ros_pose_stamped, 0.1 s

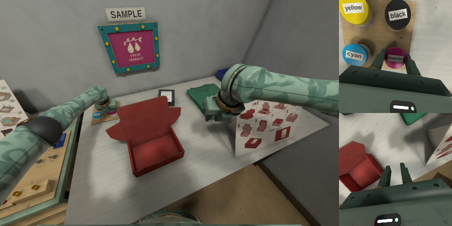R 438 -170 1034, 31 0 -95, 1 -100 0, 26. L 669 378 831, 30 8 -95, 20 -98 -2, 51. Base. Head 0 47. Camera 145 0 1376, 69 0 -73, 0 -100 0
right_pose: {position: {x: 0.4381, y: -0.1701, z: 1.0340}, orientation: {x: -0.988, y: -0.004, z: -0.156, w: 0.000}}
right_gripper: {position: 0.0262}
left_pose: {position: {x: 0.6686, y: 0.3782, z: 0.8312}, orientation: {x: -0.983, y: -0.098, z: -0.154, w: 0.024}}
left_gripper: {position: 0.0511}
base: {forward: 0.0000, left: 0.0000, turn_left: 0.000}
head: {pan: -0.002, tilt: 0.816}

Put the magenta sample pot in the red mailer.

right_pose: {position: {x: 0.4383, y: -0.1700, z: 1.0340}, orientation: {x: -0.988, y: -0.004, z: -0.156, w: 0.000}}
left_pose: {position: {x: 0.6684, y: 0.3784, z: 0.8384}, orientation: {x: -0.983, y: -0.097, z: -0.155, w: 0.024}}
left_gripper: {position: 0.0405}
base: {forward: 0.0001, left: 0.0000, turn_left: 0.000}
